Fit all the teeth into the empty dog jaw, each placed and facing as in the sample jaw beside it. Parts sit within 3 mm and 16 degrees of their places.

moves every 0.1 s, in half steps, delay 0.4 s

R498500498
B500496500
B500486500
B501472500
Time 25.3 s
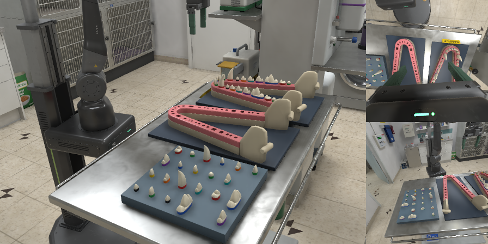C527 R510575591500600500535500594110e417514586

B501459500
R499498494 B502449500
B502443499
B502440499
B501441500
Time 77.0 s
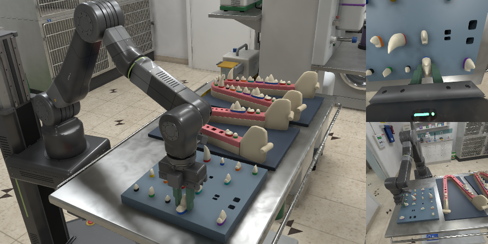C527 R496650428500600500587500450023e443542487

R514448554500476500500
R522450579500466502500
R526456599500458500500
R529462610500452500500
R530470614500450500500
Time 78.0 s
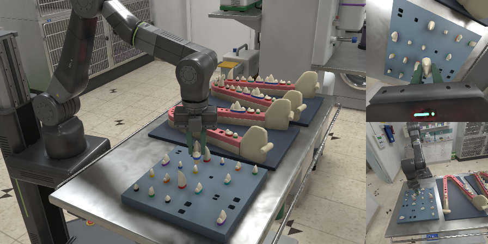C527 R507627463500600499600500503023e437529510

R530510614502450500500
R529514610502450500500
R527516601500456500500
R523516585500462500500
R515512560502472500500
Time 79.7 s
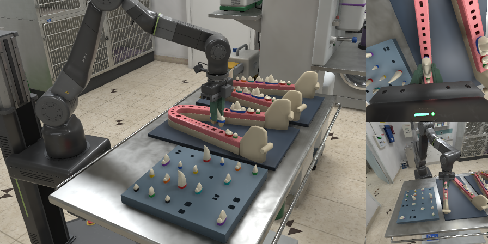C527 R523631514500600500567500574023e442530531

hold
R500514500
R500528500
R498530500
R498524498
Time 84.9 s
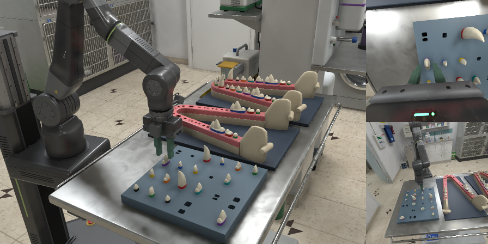C527 R481647479500600500587500450031e427523516

hold
hold
hold
hold
hold
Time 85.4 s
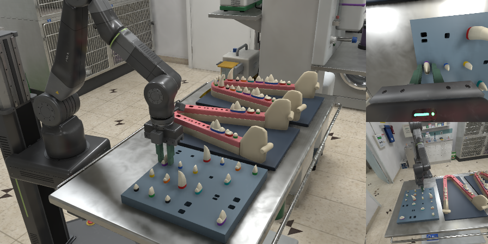C527 R481650479500600500587500450015e428524515

R498476500
R498454502
R505450511500494500500
R513458524500484500500
R529466547500468500500
R542472569500456500500
R554476586500444500500
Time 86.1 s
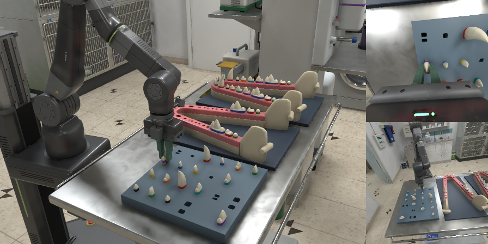C527 R481644480500600500587500451015e424522517

R560480595500438500500
R561482599502434500500
R561484601502434500500
R563488601502434500500
R563492599500434500500
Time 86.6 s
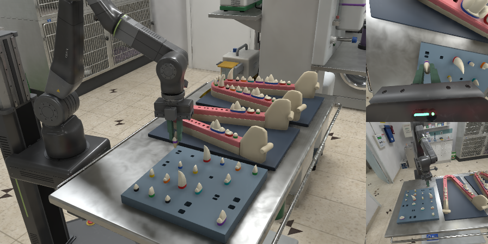C527 R492636496500600500599500488015e425521525

R561496599502434500500
R561496599502434500500
R561498599502434498500
R561498597502436498500
R555496588500442500500
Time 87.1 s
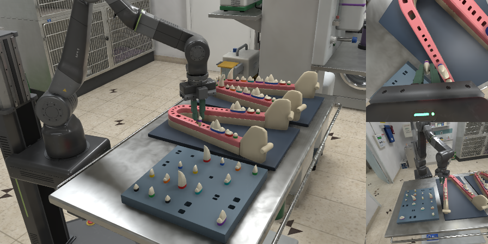C527 R511633524499600499587501549015e434526536

R545496574500450500500
R532496550502464500500
R517494531502480500500
R507494513502490498500
hold
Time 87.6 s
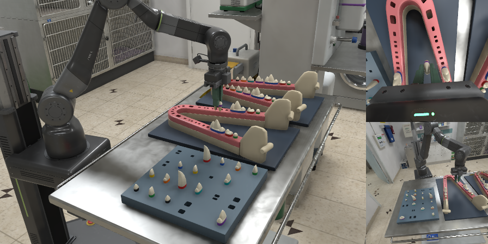C527 R528632549499600499545501590015e445534547

hold
hold
hold
hold
hold
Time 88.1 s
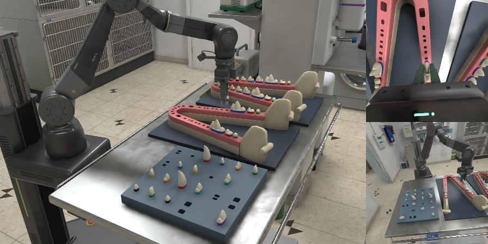C527 R532632555500600500531500595015e447535549

R497498497
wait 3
R496512501
R496526501
R498530498
R498526498
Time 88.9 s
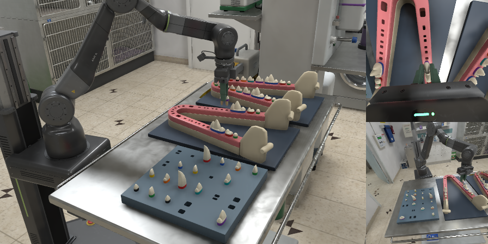C527 R532632555500600500531500595015e447535548

R498522498
R498520498
R498516498
R498510498
hold
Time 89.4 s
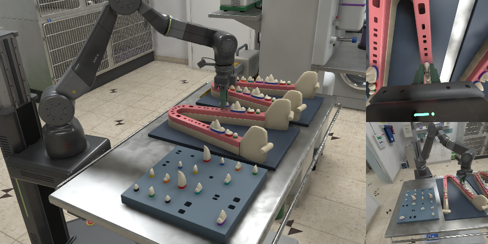C527 R532639555500600500531500595015e449537549

hold
R496500499500500500510
R496500499500500500508
hold
hold
R498498498
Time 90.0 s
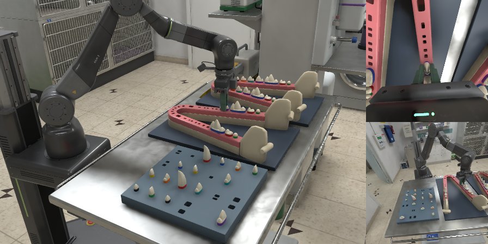C527 R532642555500600500531500595015e450538549

hold
hold
hold
hold
R498474500
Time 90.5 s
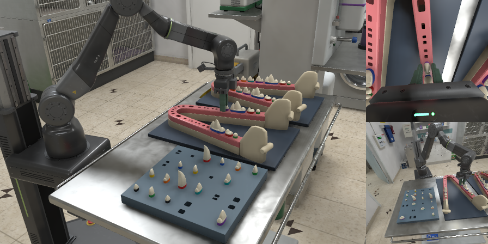C527 R531642555500600500531500595023e450538549

R498450498500502500500
R497442484500506500500
R497446468500510500506
R495458440500520500500
R491470412500532500500
R490484390500540500500
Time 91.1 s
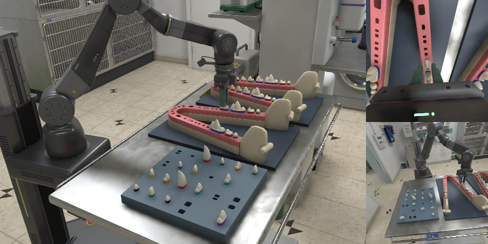C527 R531634554500600500533500594023e447535548

R489494377500544500500
R490502371500546500500
R488508372500546500500
R488516372498546500500
R488522374498546500500
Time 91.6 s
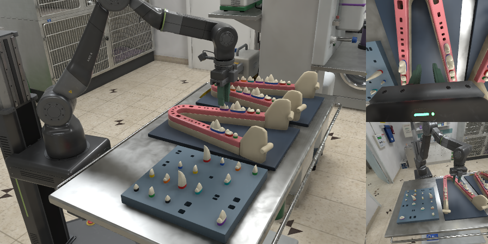C527 R529627529500600500560500580029e444532537

R490524373500546500500
R490526373500546500500
R488526372498546500500
R490522371498546498500
R488518374498546498500
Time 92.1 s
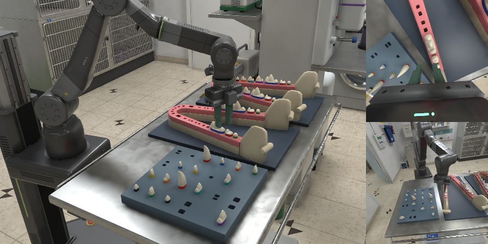C527 R526632494500600501589500546029e447534522

R488516374500546500500
R490510373500546500500
R490508373498546500500
R489504375498546500500
R489502377500544500500
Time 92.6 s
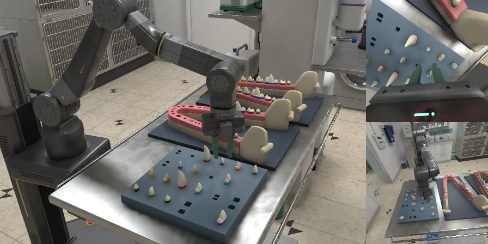C527 R522638459500600501600500504029e451541504

R491500387500540498500
R491502406498534498500
R493502434498524500500
R497504460498516500500
R498502484
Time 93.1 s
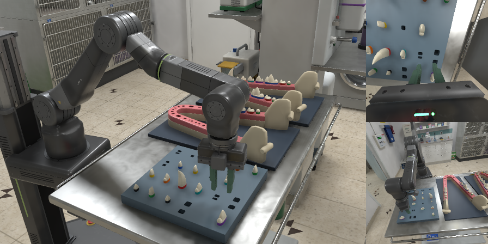C527 R519640425500600501593500462029e455554485

hold
hold
hold
hold
hold
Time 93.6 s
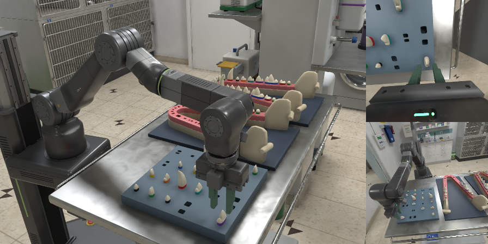C527 R518641414500600500587500450029e456560479

R499498504
hold
R499498504
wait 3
R500520502
R500540502
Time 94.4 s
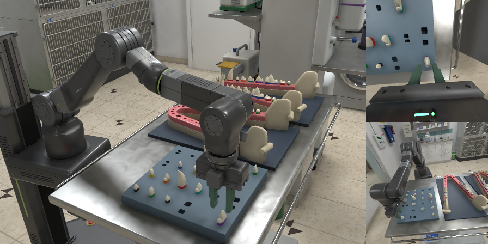C527 R518641415500600500587500450029e456559480

R498542502
R498530502500500500471
R498516502
hold
R498500502
hold
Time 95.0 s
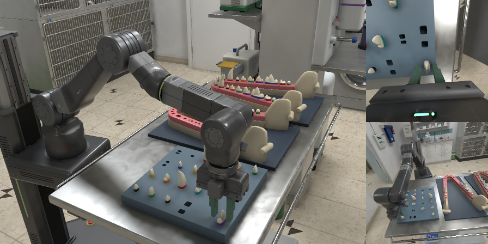C527 R519649415500600500587500450029e457562479

hold
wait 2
R498476502
R499452504
R497444515500496500500
R496454530500490500500
